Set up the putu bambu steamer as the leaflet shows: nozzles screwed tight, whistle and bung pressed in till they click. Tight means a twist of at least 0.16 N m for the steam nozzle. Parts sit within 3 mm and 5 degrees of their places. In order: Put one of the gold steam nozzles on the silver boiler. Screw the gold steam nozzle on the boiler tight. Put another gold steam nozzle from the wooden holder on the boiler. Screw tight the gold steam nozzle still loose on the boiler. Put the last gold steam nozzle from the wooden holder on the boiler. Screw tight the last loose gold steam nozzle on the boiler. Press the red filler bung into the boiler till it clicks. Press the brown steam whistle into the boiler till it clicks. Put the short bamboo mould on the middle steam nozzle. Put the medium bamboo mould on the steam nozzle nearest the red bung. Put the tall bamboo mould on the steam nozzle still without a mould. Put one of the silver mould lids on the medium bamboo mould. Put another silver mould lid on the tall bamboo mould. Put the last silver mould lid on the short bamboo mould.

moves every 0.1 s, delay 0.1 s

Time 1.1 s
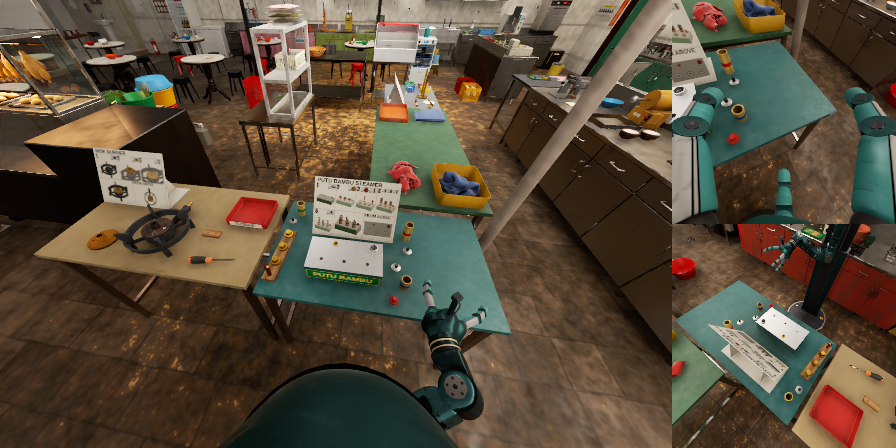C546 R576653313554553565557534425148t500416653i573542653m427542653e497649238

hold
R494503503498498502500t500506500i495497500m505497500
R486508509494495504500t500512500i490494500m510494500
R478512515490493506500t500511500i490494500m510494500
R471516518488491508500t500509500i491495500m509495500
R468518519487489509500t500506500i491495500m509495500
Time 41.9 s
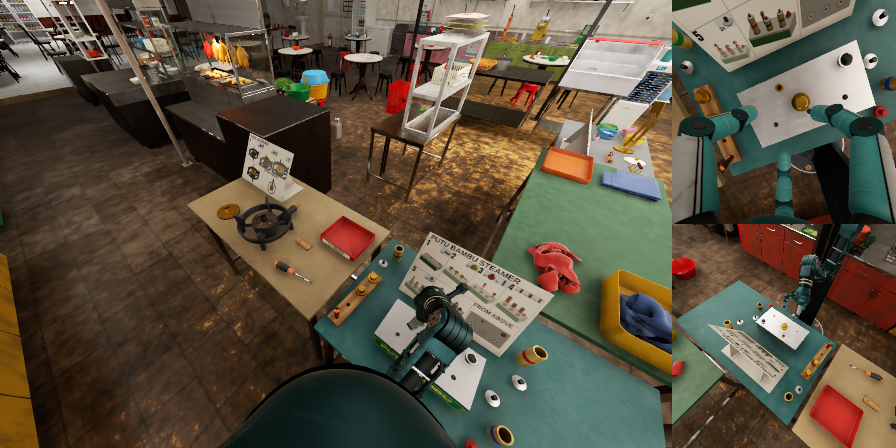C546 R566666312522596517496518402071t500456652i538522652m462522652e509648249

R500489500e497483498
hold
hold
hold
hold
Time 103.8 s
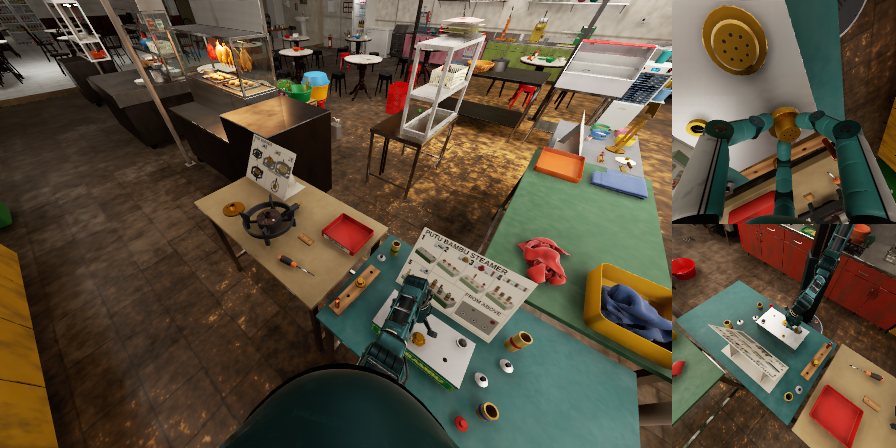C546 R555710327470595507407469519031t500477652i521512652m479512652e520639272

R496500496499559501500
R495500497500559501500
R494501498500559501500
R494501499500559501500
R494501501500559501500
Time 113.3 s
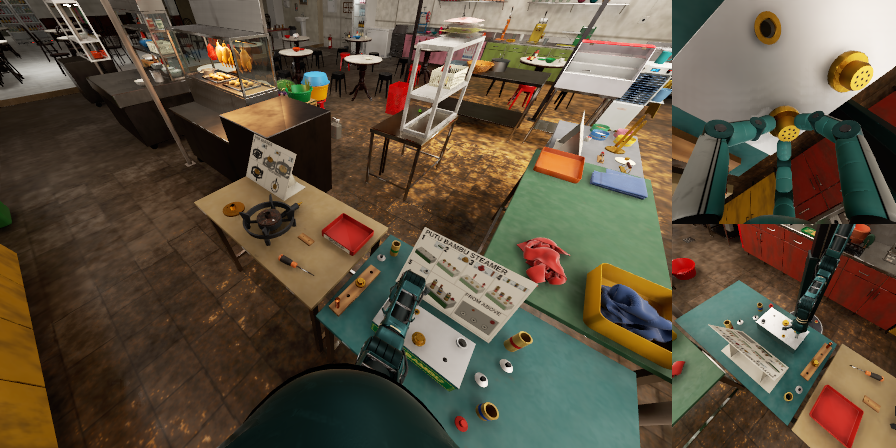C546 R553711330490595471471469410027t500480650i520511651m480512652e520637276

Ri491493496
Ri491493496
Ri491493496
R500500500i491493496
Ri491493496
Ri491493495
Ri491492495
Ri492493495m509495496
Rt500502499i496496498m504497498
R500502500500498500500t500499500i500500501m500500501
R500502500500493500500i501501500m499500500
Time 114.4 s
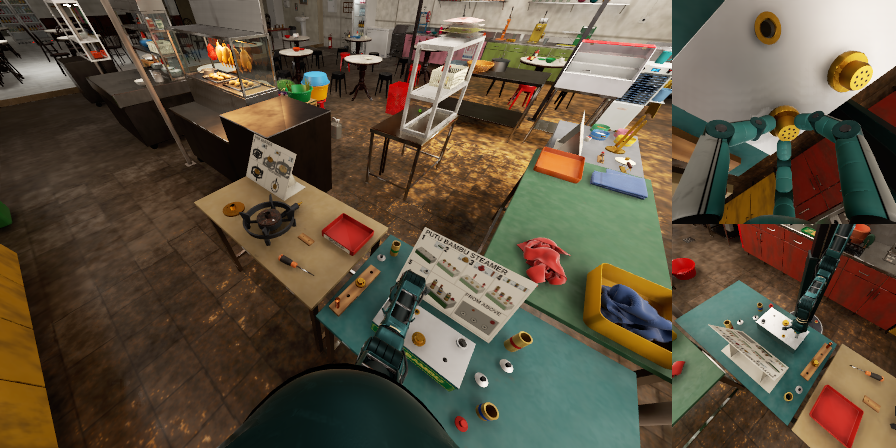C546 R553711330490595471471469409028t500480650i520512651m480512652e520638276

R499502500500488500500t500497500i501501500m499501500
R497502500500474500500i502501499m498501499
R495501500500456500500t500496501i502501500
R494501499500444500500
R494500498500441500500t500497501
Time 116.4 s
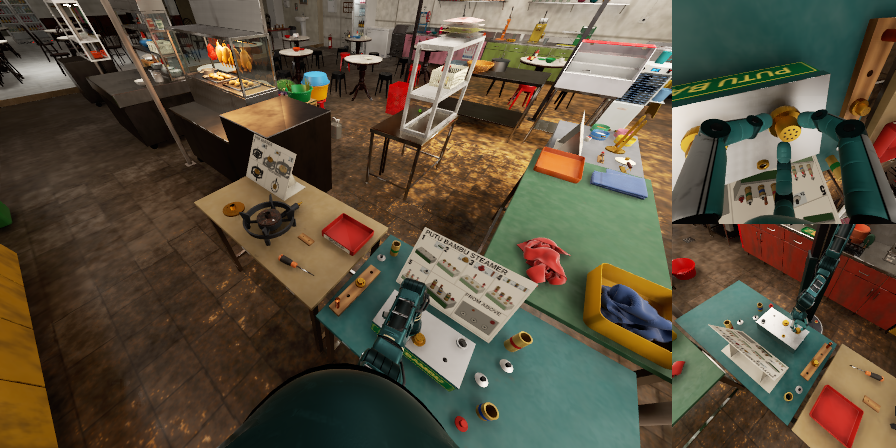C546 R554711326490595530470469590037t500475651i524514652m476514652e518641270

R504500504500442499500
R503499505500442499500t500499500
R501500504500441500500
R500500505500441500500
R500500505500442499500t500498501i501501501
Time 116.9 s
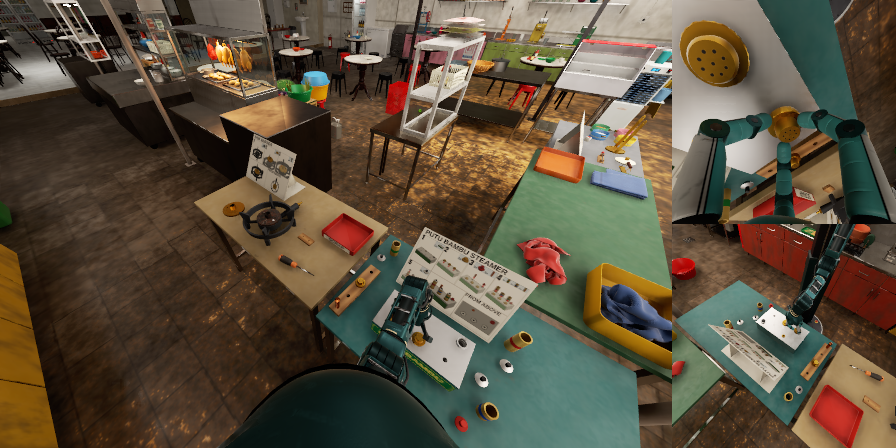C546 R555711328469595505406468515037t500474651i523514652m476514652e520639273

R499500505501442499500
R497500505501441500500t500498501
R498500504500456500500t500498501m499501501
R500499502500480499500
Ri501500500
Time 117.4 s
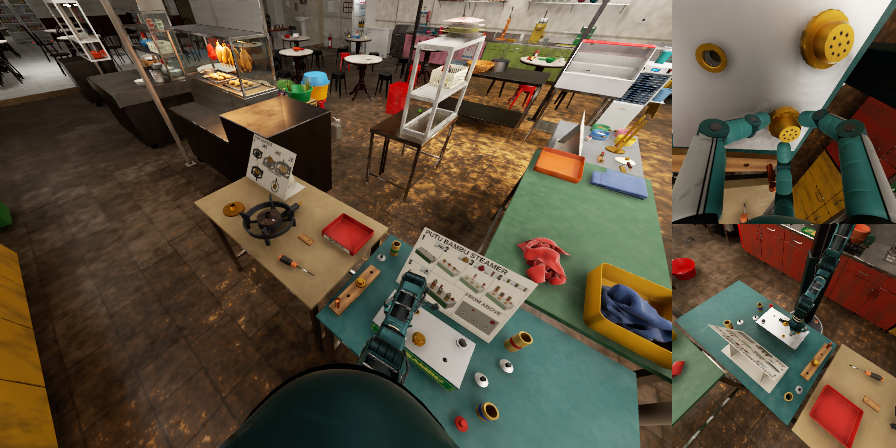C546 R554711330478595478431469434040t500472652i525514653m475514652e521637276

hold
R500500499t500499500
hold
Rt500503500i497498500m503498500
R500500500500501501500t500505500i495497500m505497500
R500500500500502501500
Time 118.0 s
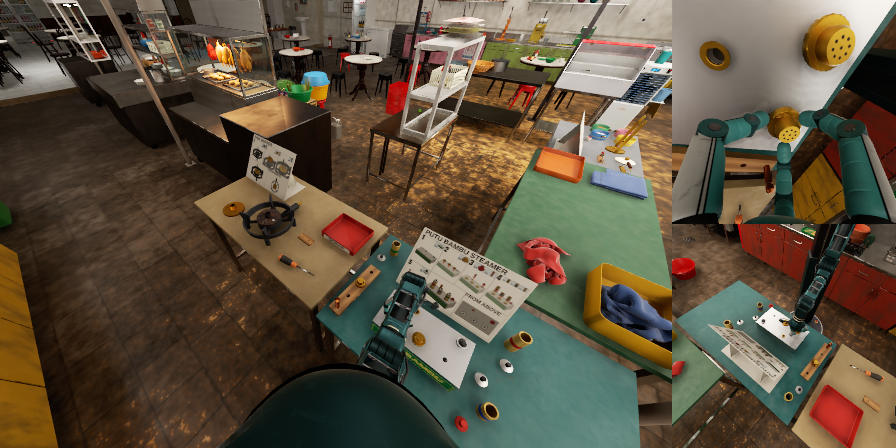C546 R554711329478595478432469434041t500471652i525514653m475515653e520638275

R500500500500503500500t500501500i498499499m502499499
R500500499500510500500t500504498i495497497m506497497
R501501497500530500500t500507497i491495495m510494495
R502501495500549500500i491495496m509495496
R501500494500558500500
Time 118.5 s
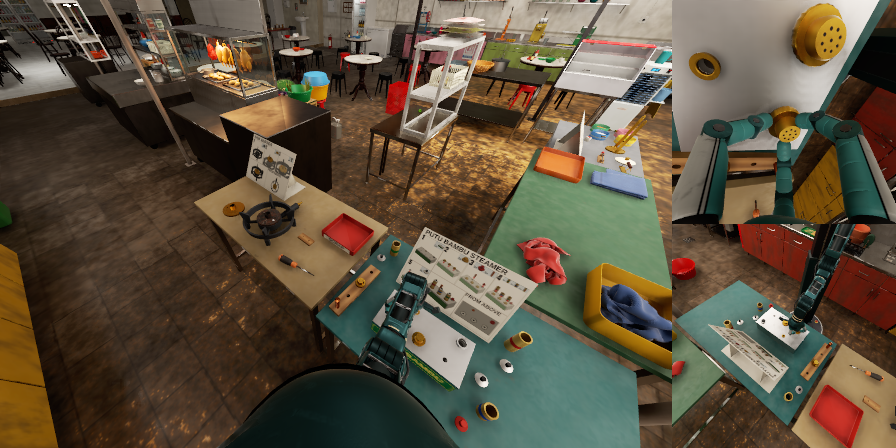C546 R554711329473595484419469450032t500476652i521512652m479512652e521638275

R500500493500560500500t500506498i490494496m510494496
R499501494499560500500t500506498
R498501495499559500500i489494495m512493495
R496501495499559500500
R495501496500560501500
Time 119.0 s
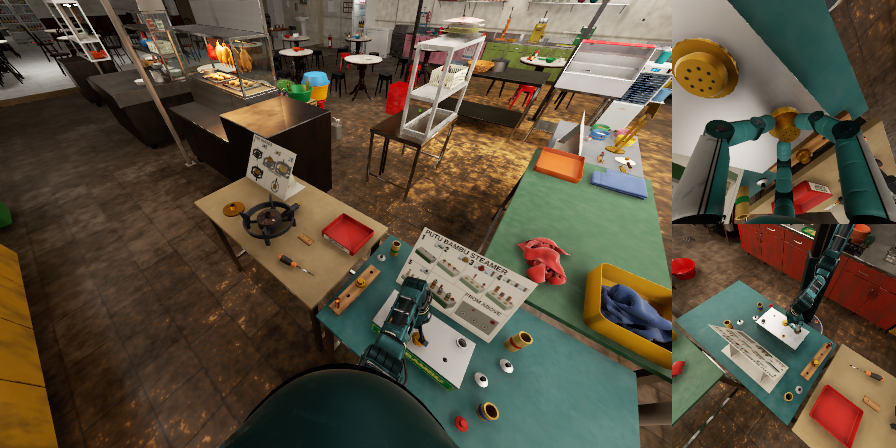C546 R554711327474595516418469548029t500480650i520512651m479512652e519640272

R495501498500560501500
R495501499500559501500
R494501500500559501500
R495501501500560501500
R495501503500560501500
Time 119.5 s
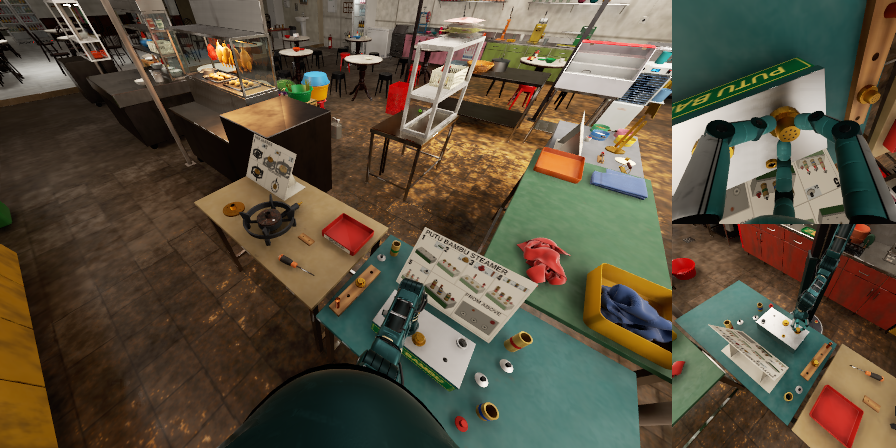C546 R553711326503595531506469595028t500481650i520511651m479512652e517641270

R496501504501560501500
R497501504501560501500m511494495
R498501505501560501500
R499502506501560501500
R500502506501560500500
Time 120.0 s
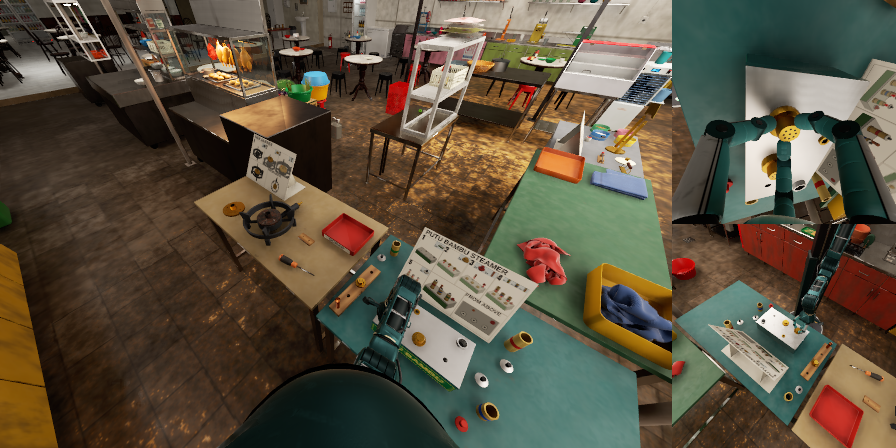C546 R551711327529595511587469538027t500481650i520512651m480512652e517641271

R502502505501560500500
R503502505502560500500
R504502504502560500500
R505502503501560500500
R506502502501560500500
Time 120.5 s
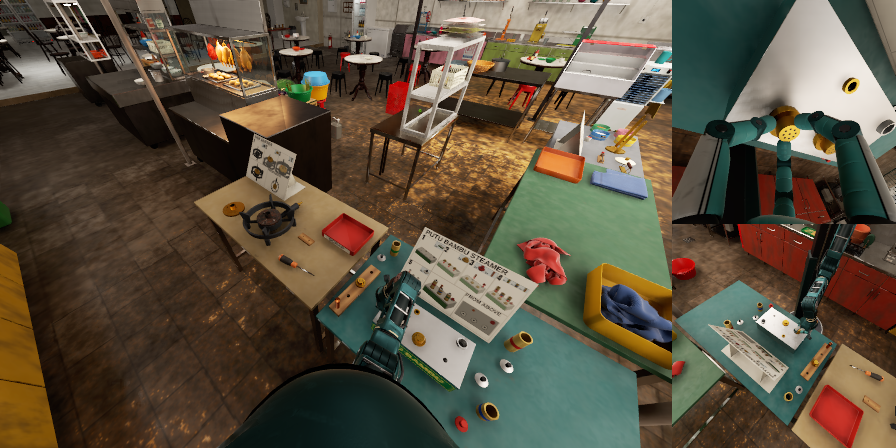C546 R551711329524595479573469439027t500480650i520512651m480512652e518639274

R506502501501560499500
R506502500500560499500
R506502499500555499500
R504502499501533499500
R501502499501512499500
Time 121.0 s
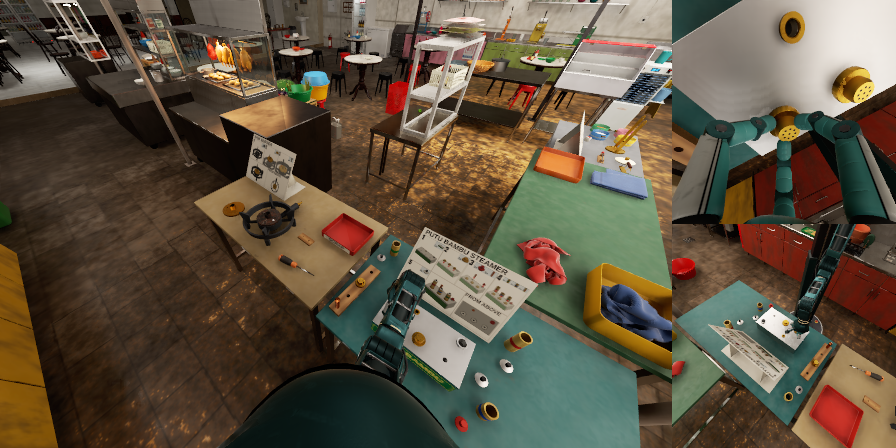C546 R553711330493595469481469407027t500480650i520511651m480512652e520637276

hold
R500502500
R500502500500498499500t500503499i493495497m507496497
R499502498504496499500t500501500i498499499m502499499
R498501497509490498500t500499500i501500500m499500500
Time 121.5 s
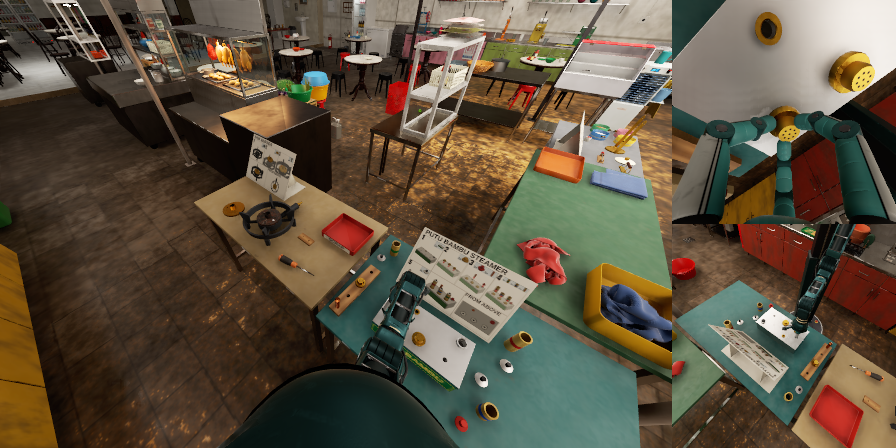C546 R553711330491595471471470409027t500480650i520511651m480512652e520638275

R497501494514472499500t500498500
R497500493516454499500
R499499494516446501500
R501499497513443504500
R502500500508443504500
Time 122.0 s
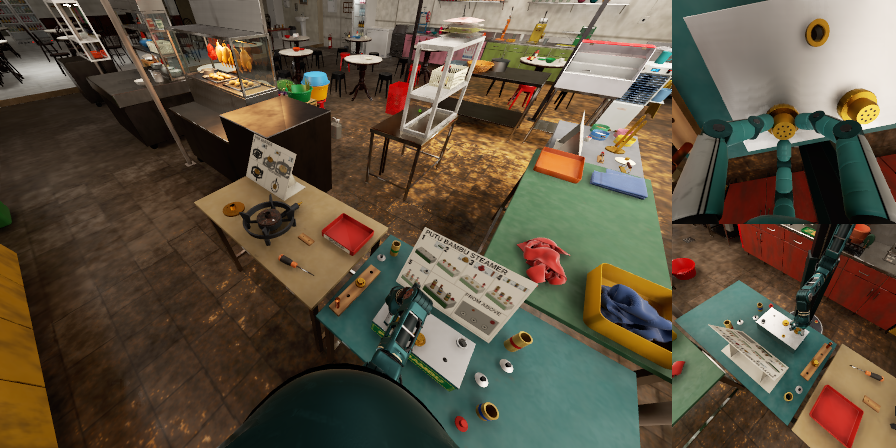C546 R553711328502600492527492404031t500476651i521512651m479512652e517643264

R502500501503443503500t500504499
R501499502501443501500
R500499501500447501500t500504499
R499499500500467501500
R500498500500488501500t500504498
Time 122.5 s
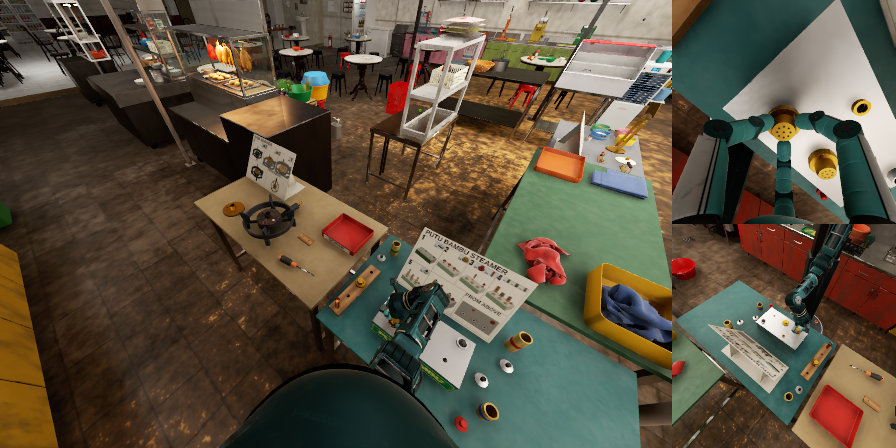C546 R553711328500600500597500474031t500477651i521512651m479512652e528635275

hold
hold
Rt500496502i502501501m501499501
R501500500500501500500t500495503m503498501
R501501500500502500500
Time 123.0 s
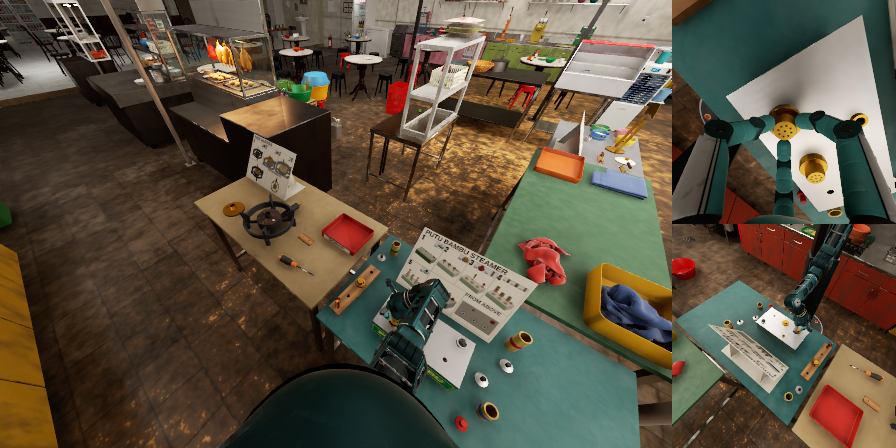C546 R553711328500600500599500484030t500478650i521512652m479512652e530633277

R500501500500502500500m504497500
R500500500500504500500t500504499i495497499m505497498
R499500500500510500500t500512495i486492493m514492492
R500500500500527499500t500519491i478487488m522487486
R500500501500545499500t500513494i485492492m517490490
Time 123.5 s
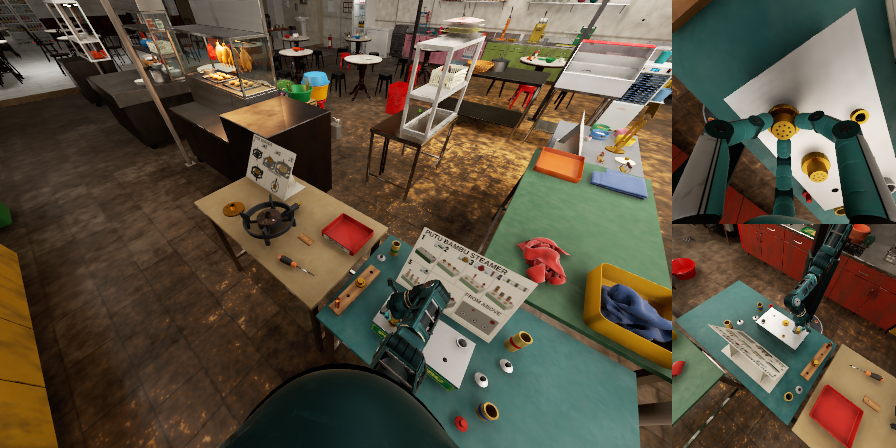C546 R553711328500600500597500476027t500477652i519511651m483510652e529634276

R500499501500554500500t500511495i487493494m515491491
R500499500501555500500t500512495i486492493m517490491
R500499500501555500500t500514494i484491492m519489489
R500499501500555499500t500516493i481489490m521488487
R500499501500553499500t500514494i484491492m519489489
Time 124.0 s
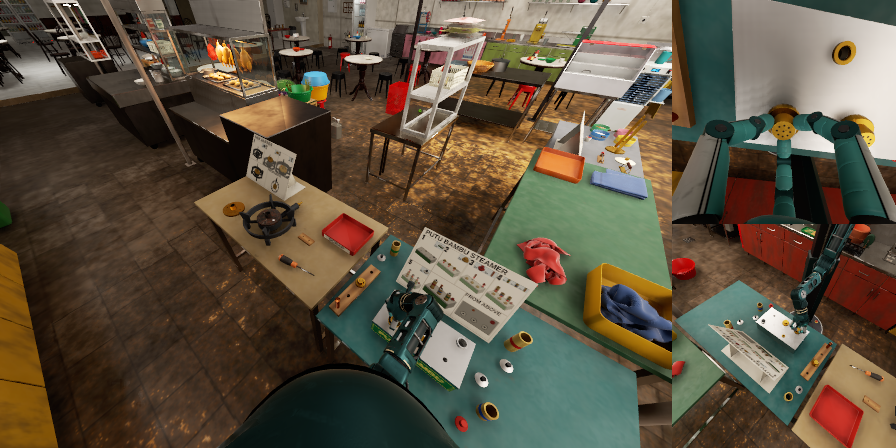C546 R553711328499600500539500408025t500478651i518511651m483510652e518644262

R500499500501550499500t500517492i481489489m522487486
R500499501502535500500
R501500502501516500500
Rm521487487
hold
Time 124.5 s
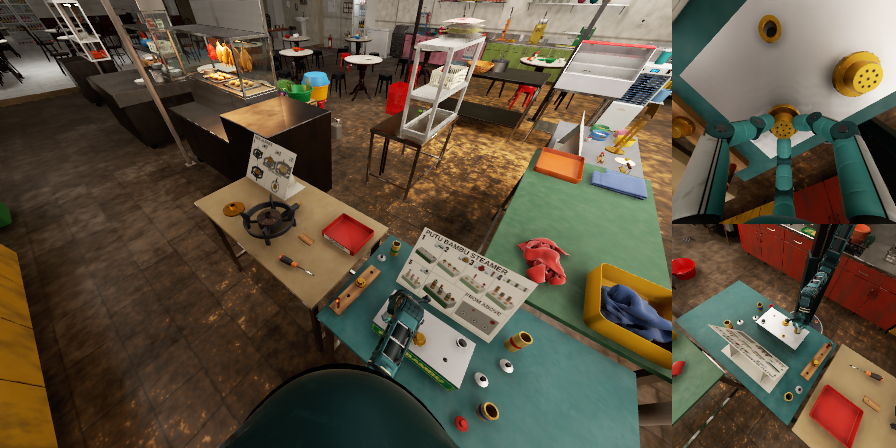C546 R553711328500600501471501404024t500478651i517510650m484509651e511646257

R501501501500500500500
Rt500513494i486492493m517489490
Rt500509497i491495496m512492494
Rt500504499i496498499m507495497
Rt500502499i499500500m504496498
Rt500501499m502498498
R501502500499500500500t500501500i499500500m501500500
Rt500499500i500500499m500500499
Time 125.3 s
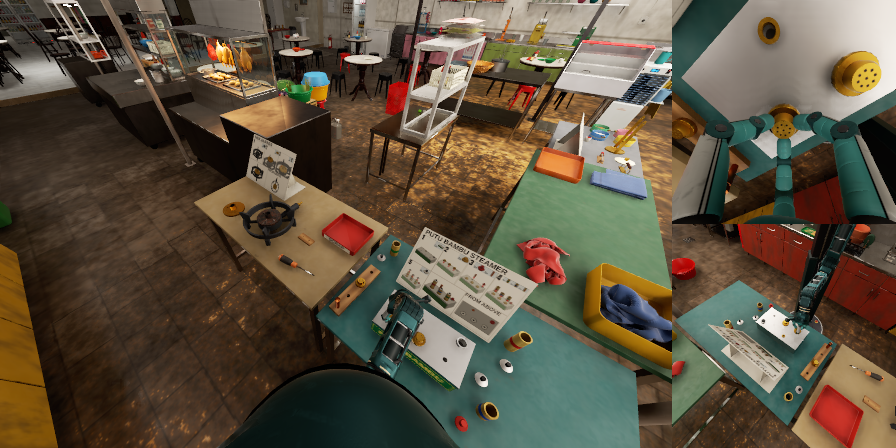C546 R553710328500600501470501405026t500478651i518511651m482510652e510646257

Ri501501500
R500502500t500497500i502501500m500500499
Rt500497500i503502500m499501500
Rt500497500m498501500
Rt500499500
hold
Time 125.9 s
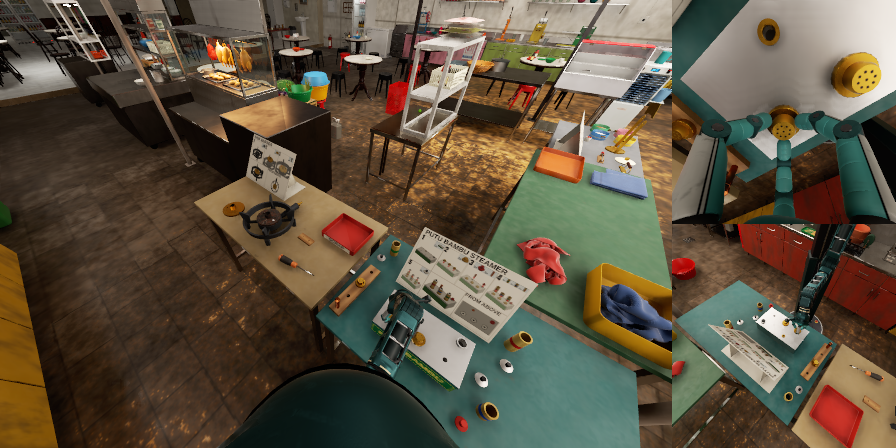C546 R553711328500600500470500405033t500474652i521512651m479512652e510646257

hold
Rt500499500i501501500m497502500
Rt500498500i502501501
R500499500t500498501m497502501
Rt500498501i502501502
Ri502501501
hold
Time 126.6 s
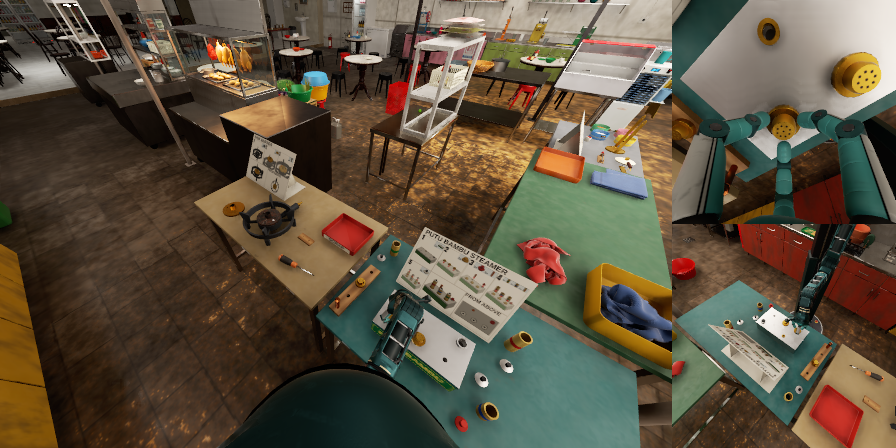C546 R553711328500600500470500405040t500471653i524514653m475514653e510646257

hold
R498490503501499499500t500497500i503501500m498501500
R494479509503497498500
R488476519507493496500m498501500
R483478528511489494500
R480479535513487493500
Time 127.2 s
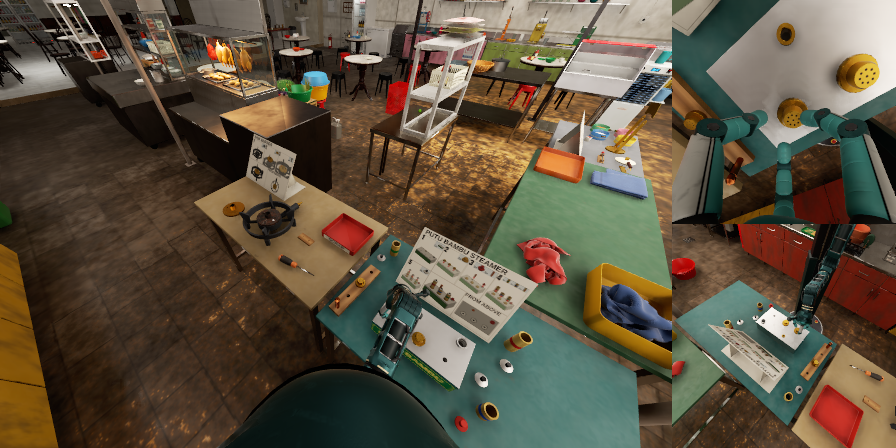C546 R550704332503600506475506403045t500469653i527516653m474515653e509647256

R479481538512487494500
R477482541510487495500
R476482544507486496500
R476482546499486499500
R477482546491487502500
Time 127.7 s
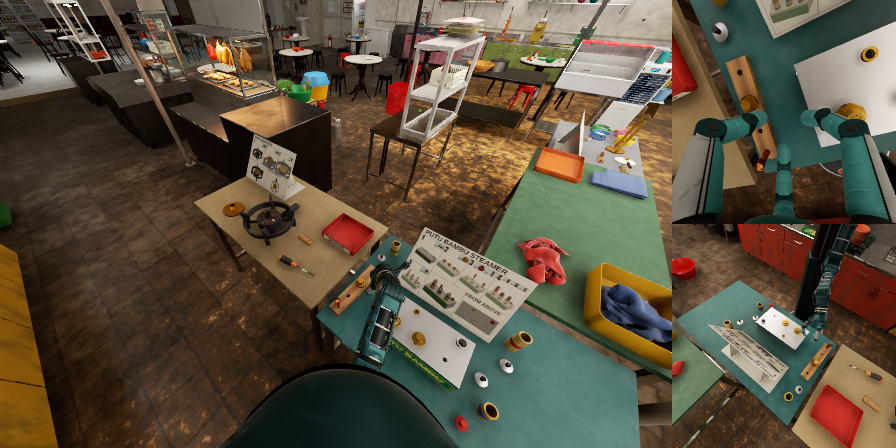C546 R539693354510596526501526403046t500468653i527516653m473515653e507646261

R478482545487488504500
R480484541485489504500
R483486534486492504500
R487489525489494503500
R492494512
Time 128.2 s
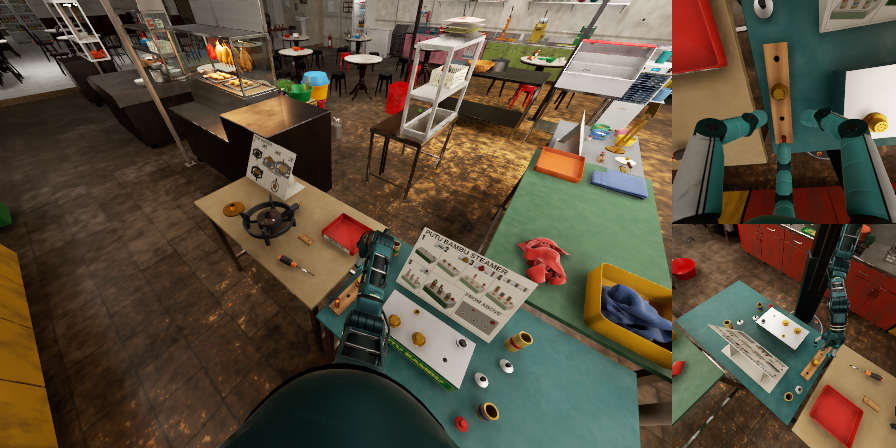C546 R528685375501600505520505402046t500468653i527516653m473515653e512629291

R498497503499499500500
hold
hold
R500501500
R500504500e500503500
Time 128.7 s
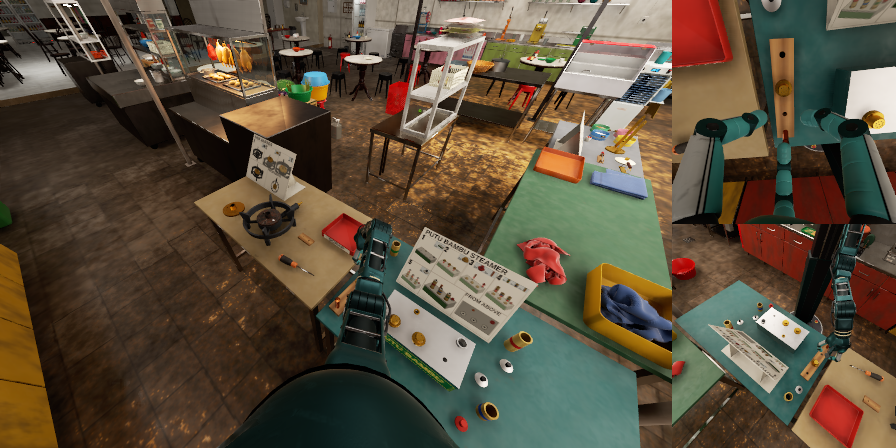C546 R526683379500600500523500403046t500468653i527516653m473515653e513624298

R500510500e500509500
R500516500e500516500
R500521500e500520500
R500526500e500521500
R500524500e500520500
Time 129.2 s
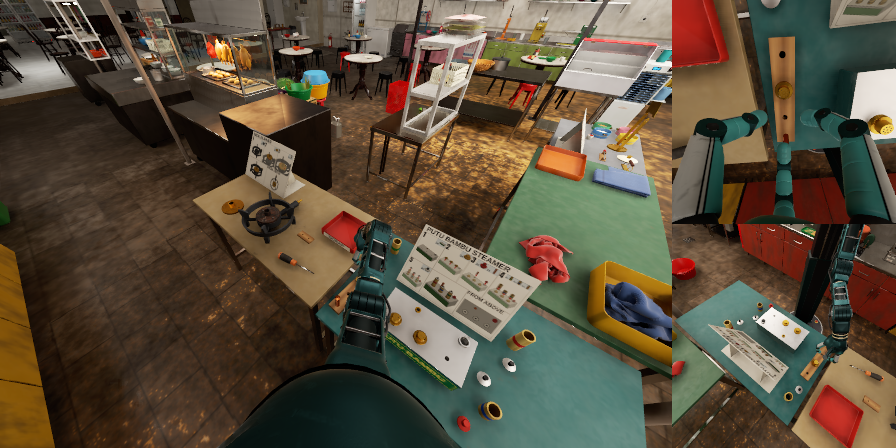C546 R526684379500600500523500403046t500468653i527516653m473515653e513624298

R500521500e500520500
R500520500e500520500
R500519500e500520500
R500519500e500520500
R500520500e500520500
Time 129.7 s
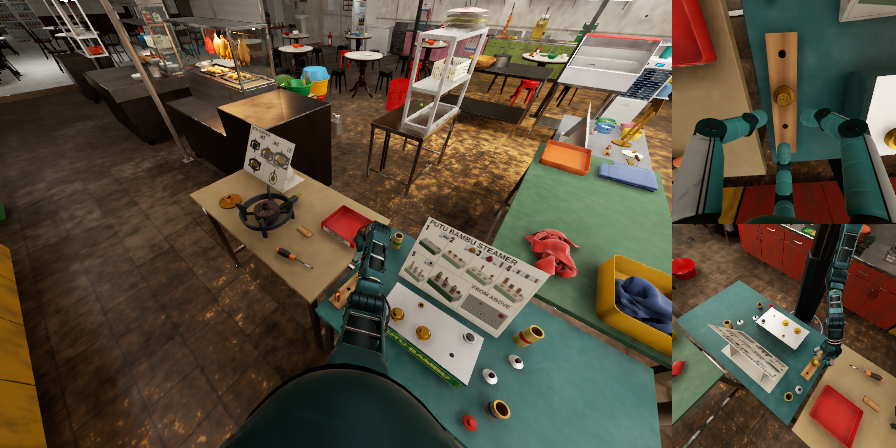C546 R526685378500600500523500403046t500468653i527516653m473515653e513624297

R500521500e500520500
R500519500e500520500
R500518500e500520500
R500519500e500520500
R500520500e500520500
